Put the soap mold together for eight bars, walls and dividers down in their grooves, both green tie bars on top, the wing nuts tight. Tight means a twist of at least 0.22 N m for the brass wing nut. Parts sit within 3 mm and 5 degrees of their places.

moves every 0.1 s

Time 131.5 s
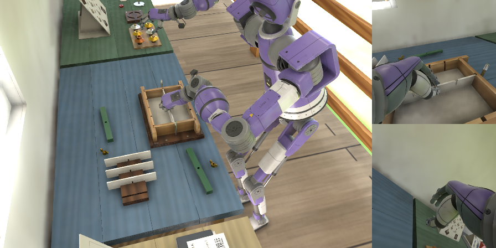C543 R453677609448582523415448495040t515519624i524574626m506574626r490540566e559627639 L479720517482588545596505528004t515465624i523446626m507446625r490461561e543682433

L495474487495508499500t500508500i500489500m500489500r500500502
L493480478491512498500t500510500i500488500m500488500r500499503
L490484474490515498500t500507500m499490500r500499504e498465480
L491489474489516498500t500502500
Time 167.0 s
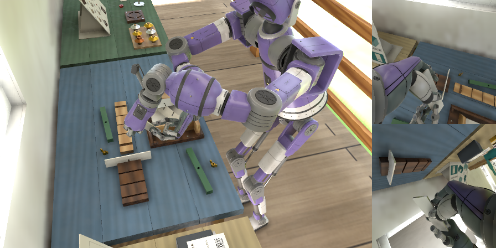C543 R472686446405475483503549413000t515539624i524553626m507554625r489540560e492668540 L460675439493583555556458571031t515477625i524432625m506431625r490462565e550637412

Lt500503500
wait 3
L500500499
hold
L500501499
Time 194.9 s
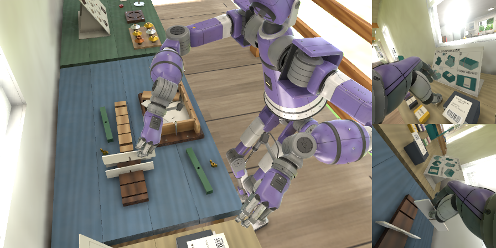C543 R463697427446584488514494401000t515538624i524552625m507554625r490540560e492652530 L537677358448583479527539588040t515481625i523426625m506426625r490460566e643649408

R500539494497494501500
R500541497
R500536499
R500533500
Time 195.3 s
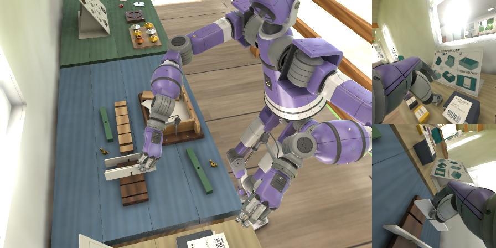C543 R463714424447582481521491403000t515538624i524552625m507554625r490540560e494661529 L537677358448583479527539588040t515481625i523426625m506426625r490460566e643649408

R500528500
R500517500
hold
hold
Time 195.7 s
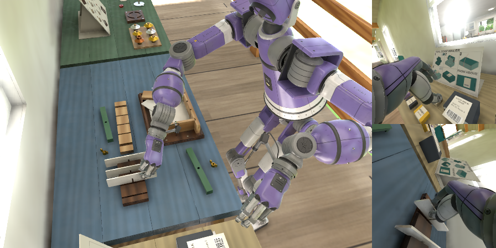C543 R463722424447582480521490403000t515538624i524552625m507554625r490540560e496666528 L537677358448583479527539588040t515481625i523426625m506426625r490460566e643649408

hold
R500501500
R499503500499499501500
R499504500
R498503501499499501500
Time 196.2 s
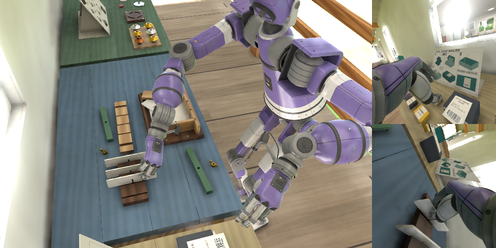C543 R463723424446582479522490403000t515538624i524552625m507554625r490540560e496667528 L537677358448583479527539588040t515481625i523426625m506426625r490460566e643649408

R499502500
hold
hold
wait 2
R500500501500501500500
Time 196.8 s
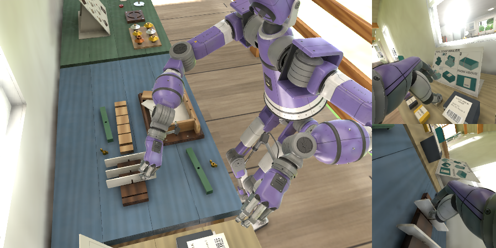C543 R462723424446581479522489403000t515538624i524552625m507554625r490540560e496667528 L537677358448583479527539588040t515481624i523426625m506426625r490460566e643649408

hold
R500500500
hold
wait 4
R500502500
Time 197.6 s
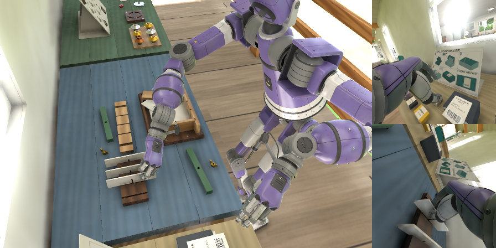C543 R462723425446581479521489403000t515538624i524552625m507554625r490540560e496667528 L537677358448583479527539588040t515481625i523426625m506426625r490460566e643649408

R500504500
R500506500500499500500
R500505500
hold
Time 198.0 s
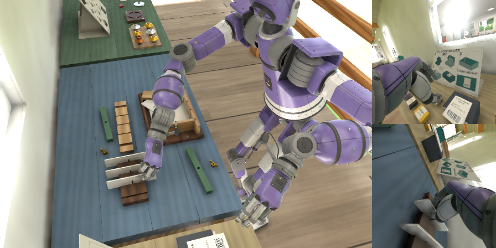C543 R462725425446581479522489403000t515538624i524552625m507554625r490540560e497668528 L537677358448583479527539588040t515481625i523426625m506426625r490460566e643649408

hold
R500500500
hold
R500501500
R500503500
R500505500
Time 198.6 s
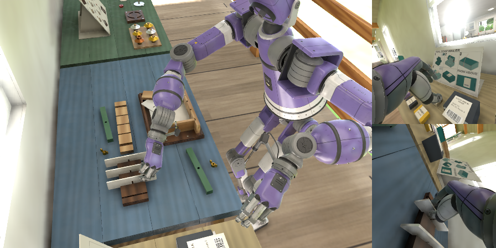C543 R462726425446581479522489403000t515538624i524552625m507554625r490540560e497669528 L537677358448583479527539588040t515481625i523426625m506426625r490460566e643649408

hold
R500501500
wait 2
Rt501506498i499497499m500497499r500499501
Rt501500500i500499500m500499500r500499500
R500499500t500499500i500501500m500501500r500501500
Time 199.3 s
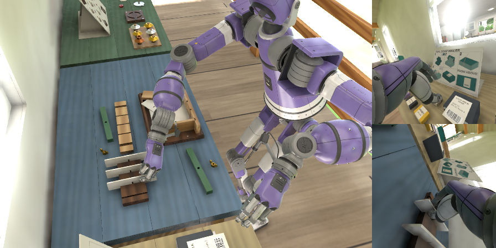C543 R462727425446581479522489403001t515538624i524552625m507554625r490539561e497669527 L537677358448583479527539588040t515481625i523426625m506426625r490460566e643649408

Rt500498500i500502500m500502500r500501499
Rt500498500i500503500m500503500
R500499500t500498500i500503500m500503500
R500493500t500492500i500510500m500509500r500500503
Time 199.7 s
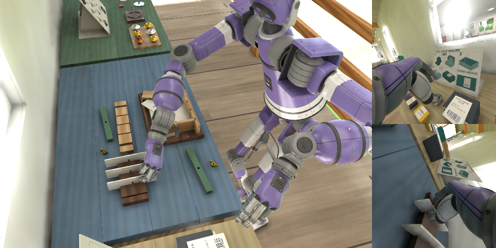C543 R462727425446581479522489403006t515535624i524555625m507557625r490540560e497669528 L537677358448583479527539588040t515481625i523426625m506426625r490460566e643649408

R500486500t500494500i500510500r500500504
R500482500r500500505
R500485500m499502500e496489502
R500491500r500500502
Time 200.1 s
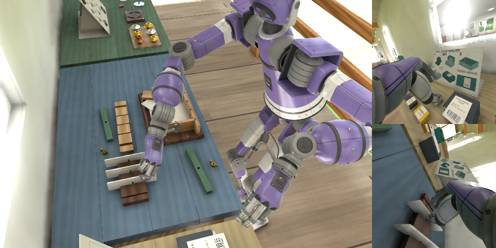C543 R462721425446581479522489403021t515529624i524565625m507565625r490540565e495666529 L537677358448583479527539588040t515481625i523426625m506426625r490460566e643649408

R500496500t500499500
R500500500r500500501
hold
R500499500
R501493504
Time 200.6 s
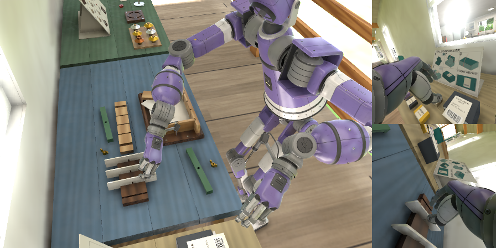C543 R462719424446581479522489403021t515528624i524565625m506565625r490540566e495664529 L537677358448583479527539588040t515481625i523426625m506426625r490460566e643649408

R502485508
R503477512
R503474514
R503475513
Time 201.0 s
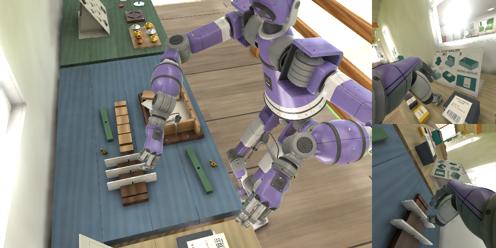C543 R463711429446581478522489403022t515528624i524565625m506565625r490540566e491661535 L537677358448583480527539588040t515481625i523426625m506426625r490460566e643649408

R502481510
R501489505
hold
hold
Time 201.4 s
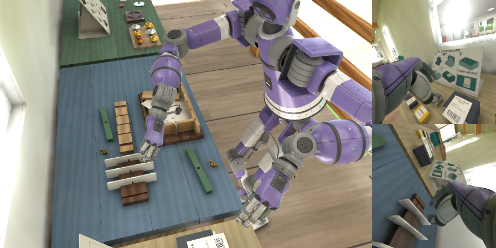C543 R464706432446581479522489403022t515528624i524565625m506565625r490540566e490658538 L537677358448583479527539588040t515481625i523426625m506426625r490460566e643649408

hold
Rt500496502i499506502m500497498
Rt500483503i498520503m499485486
Rt500470501i494532500m499478467
Rt500466498i495532497m500482460
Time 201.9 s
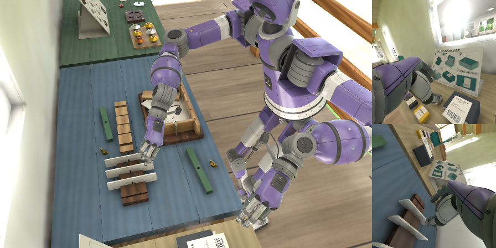C543 R464706432446581479522489403039t515513627i522584628m505549609r490540566e490658538 L537677358448583479527539588040t515481625i523426625m506426625r490460566e643649408

Rt500475496i494521495m501493469
Ri496510497
Rm501500494
Rm500501496
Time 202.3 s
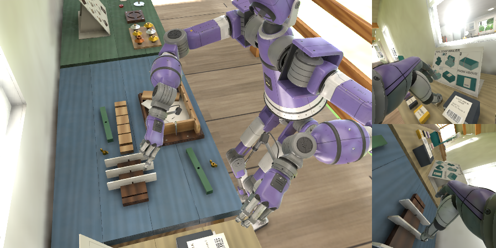C543 R464706432446581479522489403070t515488623i516605624m506542578r490540566e490658538 L537677358448583479527539588040t515481624i523426625m506426625r490460566e643649408

Rm500501496
R500499501t501507502i500498501
R501491506500502499500t500513502i499492502
R501483513501505498500t500515500i499489502
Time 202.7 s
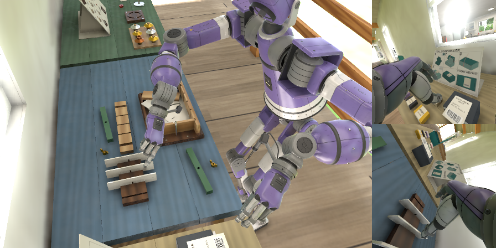C543 R464705433446582479521489403064t515494624i515603625m506543574r490540566e489658539 L537677358448583479527539588040t515481625i523426625m506426625r490460566e643649408

R503480527502509495500t500512496i500488501e492486522
R504484539502513491500t500509491i500489495e492487531
R504486547502515490500t500510485i500490491e493490536
R504489548502515489500t500506490i500490485e495493537
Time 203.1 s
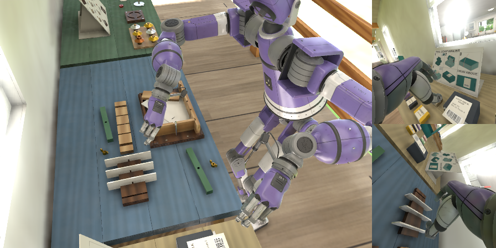C543 R466697450453588491501491400037t515512613i515584619m506543574r490540566e486653551 L537677358448583479527539588040t515481625i523426625m506426625r490460566e643648408

R504492549502516489500t500504493i500496492e496495538
R504493549501517489500i500497493e498495538
R505496549500516489500t500504498i500499502
R505498550500516488500t500500499i500499498
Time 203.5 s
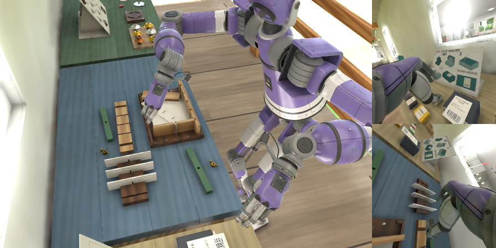C543 R468695471467594500477492403031t515515609i515580612m506543574r490540566e485651567 L537677358448583480527539588040t515481625i523426625m506426625r490460566e643649408

R504501549500516488500i500500498
R504503548499516489500
R504505550498516489500e511500542
R504508550497516489500e515500545
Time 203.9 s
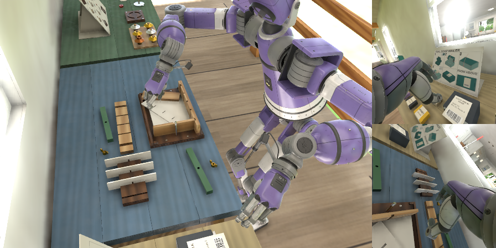C543 R470696491482598504455495411033t515514608i515580610m506543574r490540566e488652585 L537677358448583480527539588040t515481625i523426625m506426625r490460566e643649408

R504510550497515490500
R504513549497515490500
R504520543497514491500
R503528535497512493500
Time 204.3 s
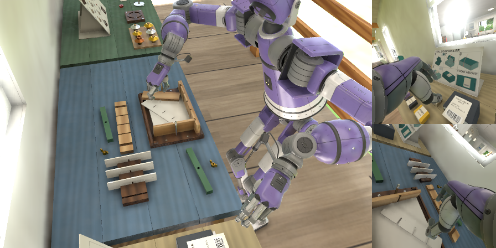C543 R472703511496600501436499423033t515514608i515580609m506543574r490540566e496654603 L537677358448583480527539588040t515481625i523426625m506426625r490460566e643648408

R502535523498507495500
R501537511499503498500
R500535504
R500529501
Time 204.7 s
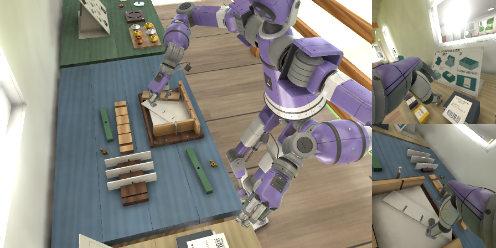C543 R472718515499600500433499426033t515514608i515580609m506543574r490540566e501659608 L537677358448583479527539588040t515481625i523426625m506426625r490460566e643648408

R500517500500500500500
hold
hold
hold
R502507499e498500498
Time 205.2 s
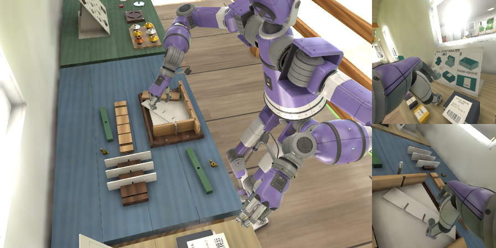C543 R472720515499600500433499426033t515514608i515580609m506543574r490540566e501661607 L537677358448583479527539588040t515481625i523426625m506426625r490460566e643648408

R503514498
R503517498
R502517498500501499500
R502516499
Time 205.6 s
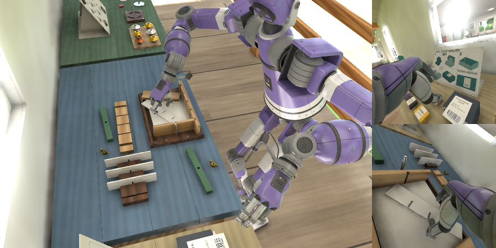C543 R473726514500600500433500426033t515514608i515580609m506543574r490540566e500664606 L537677358448583479527539588040t515481625i523426625m506426625r490460566e643649408

R501513500
R500511500
R500510500
R500507500
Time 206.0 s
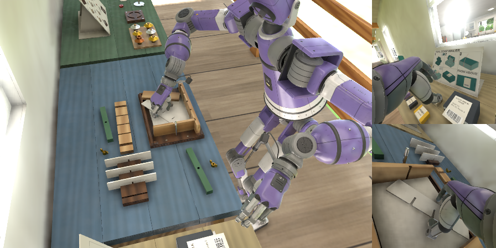C543 R473732514500600500432500426033t515514608i515580609m506543574r490540566e501666605 L537677358448583479527539588040t515481625i523426625m506426625r490460566e643649408

hold
Rt500500501i500500501
hold
Rt501503499i501497499
Rt501505498i501495498
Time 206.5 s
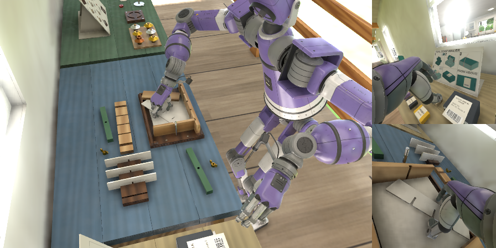C543 R473732514500600500432500426031t515515608i516579608m506543574r490540566e501666605 L538677358448583479527539588040t515481625i523426625m506426625r490460566e643649408

hold
Rt501504499i501495500
Rt501505500i501495501
hold
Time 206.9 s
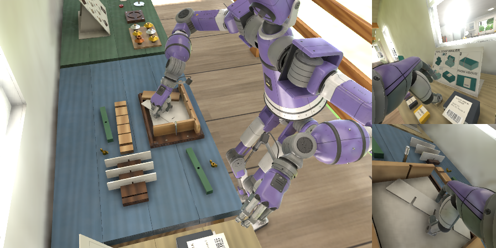C543 R473732514500600500432500426023t516520607i517573608m506543574r490540566e501666605 L537677358448583479527539588040t515481625i523426625m506426625r490460566e643649408

Rt500499500i499500500
Rt500501499i500498499m500500499r500500499
Rt500502499i500497499m500500497r500500497
hold
Rt500503500i500496500m500500497r500500497
Rm500500497r500500497
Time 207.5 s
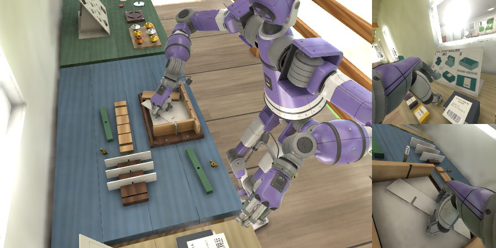C543 R473732514500600500432500426023t516520606i517573607m506543571r490540563e501666605 L538677358448583479527539588040t515481625i523426625m506426625r490460566e643649408

R500500500m500500497
R500498500t500503499m500500497r500500497
R500495501
R500492500t501504499i501495498m500500497r500501498
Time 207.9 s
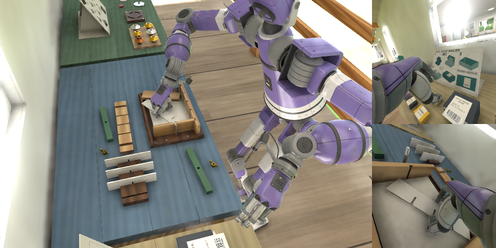C543 R473731514500600500432500426022t516521606i517572608m506543567r490540559e501666605 L537677358448583479527539588040t515481625i523426625m506426625r490460566e643649408

R500490500
R500487500
R499483500t500504499m500501499r500501499
R499481500
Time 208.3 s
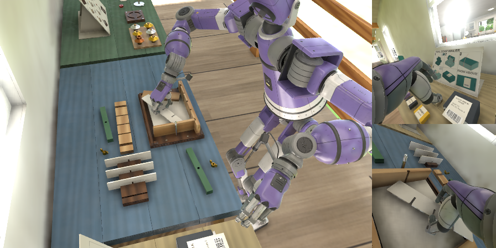C543 R473726514500600500432500426022t517521607i517572607m506544565r490541558e501664606 L537677358448583479527539588040t515481625i523426625m506426625r490460566e643649408

R500482500
R500488500
R500496500
hold
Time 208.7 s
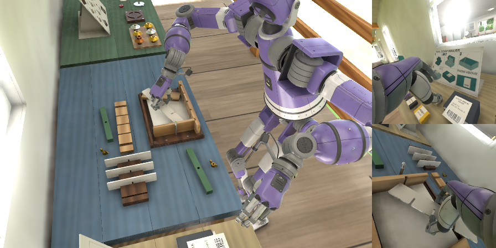C543 R473721514500600500432500426022t517521607i517572607m506544565r490542558e500662607 L537677358448583479527539588040t515481625i523426625m506426625r490460566e643649408

hold
R499499503
R499496505
R499492506
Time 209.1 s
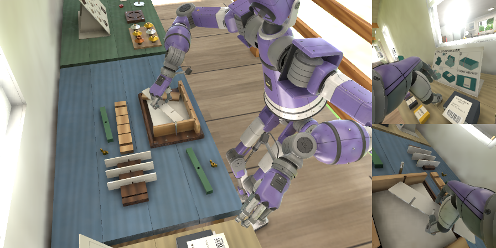C543 R473720516500600500432500426022t517521607i517572607m506544565r490542558e501661608 L537677358448583479527539588040t515481625i523426625m506426625r490460566e643649408

R499489504e501490504
R499485503
R500482501
R500482501
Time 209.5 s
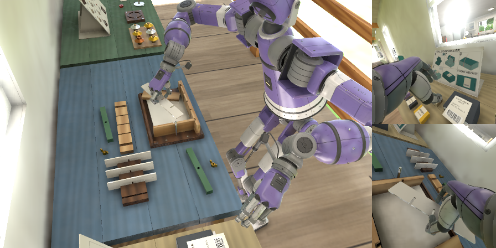C543 R473714517500600500432500426022t517521607i517572607m506544565r490542558e501658609 L537677358448583479527539588040t515481625i523426625m506426625r490460566e643649408

R500481501
R500482501
R500481500
R499481501
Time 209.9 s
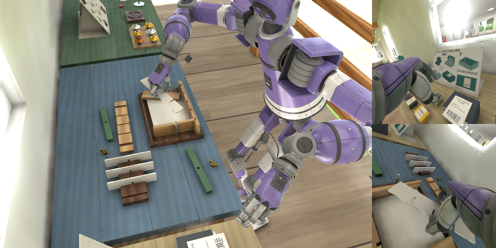C543 R473706517500600500432500426022t517521607i517572607m506544565r490542558e501655610 L537677358448583479527539588040t515481625i523426625m506426625r490460566e643649408

R499481501
R500481501t499504499
R500482501
R500483500
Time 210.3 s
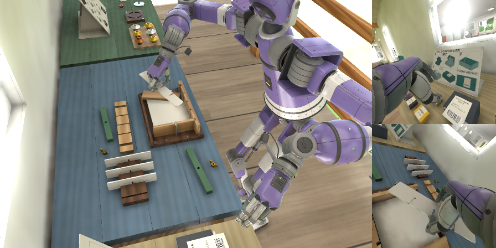C543 R472699518500600500432500426022t517521607i517572607m506544565r490542558e501652610 L537677358448583479527539588040t515481625i523426625m506426625r490460566e643649408

R500486500
R500491500
hold
hold
hold
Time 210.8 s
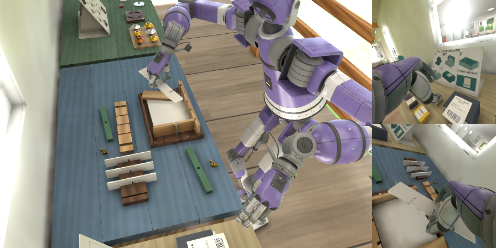C543 R472695518500600500432500426022t517521607i517572607m506544565r490542558e501651610 L537677358448583479527539588040t515481624i523426625m506426625r490460566e643649408

R494499499500501500500 L498499504501504499500t500493500i500504500m500505500
R488498499499503499500 L495498508503509498500
R484497498498504498500 L493497512505513498500i500504500m500505500
R484497498498504498500 L492497515506516497500i500501500m500501500
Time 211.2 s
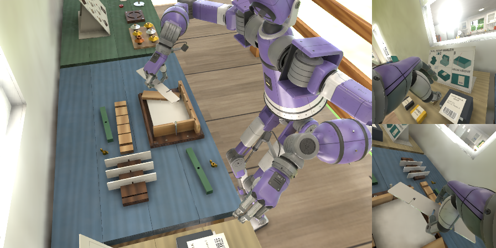C543 R469694517502600498430500429022t517521607i517572607m506544565r490542558e500651609 L536676361448584488537535586029t515474625i523430625m506431625r490460566e643648408

R484496498498504499500 L491496517506518496500t500494499i500502500m500503499r500499499e497498498
R485496498498504499500e497496497 L491496517506518496500t500499500i501500500m500501500r500499500
R485497498498505499500 L491496517506518496500t500495499i500502500m500503499r500500499
R484497499498505499500 L490497517506518496500t500503500m500500501r500500501
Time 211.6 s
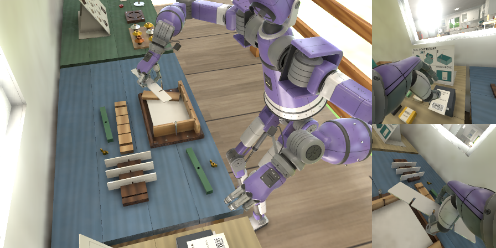C543 R463693516504600496426500432022t517521607i517572607m506544565r490542558e499650607 L533675368451587507558526577024t515471624i524431625m506433625r490459566e641646407

R484497499498504499500 L489496517506518496500
R484496498498504499500 L490496518505518495500
R485497498498504499500 L490497518504519494500
R485497498498504499500 L490497518504519494500
